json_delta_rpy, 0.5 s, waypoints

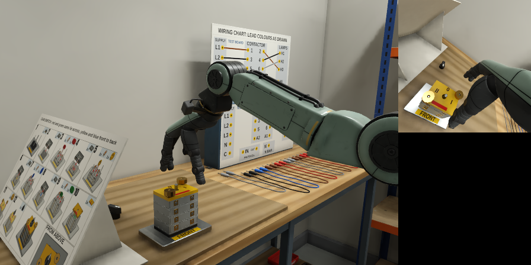R 665 264 155, 0 0 -100, 95 33 0, 115, tips 20 -12 148, 30 122 150, 8 122 150, -13 49 80. Base. Camera -62 516 399, 91 -37 -19, -37 -93 2

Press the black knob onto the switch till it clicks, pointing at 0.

{"arm": {"position": {"x": 9.0, "y": 13.0, "z": 17.2}, "rotation": {"roll": 3.2, "pitch": 1.3, "yaw": -4.5}, "grip": 0.81, "thumb": {"thumb_x": -0.2, "thumb_y": 12.3, "thumb_z": 0.8}, "index": {"index_x": 0.2, "index_y": -10.0, "index_z": 0.1}, "middle": {"middle_x": 0.1, "middle_y": -13.3, "middle_z": 0.1}, "ring": {"ring_x": 0.0, "ring_y": -0.6, "ring_z": -0.4}}, "base": {"forward": 0.2, "left": 0.0, "turn_left": 0.0}}
